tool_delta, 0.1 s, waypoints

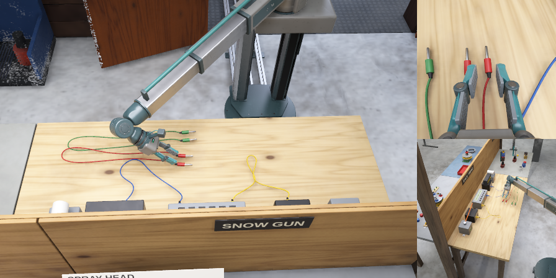R -108 1276 847, 75 65 -8, -11 0 -99, 29. Base. Camera 1328, 2 81 59, 100 -2 0

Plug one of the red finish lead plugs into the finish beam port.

R491504536505500495500 B500500500
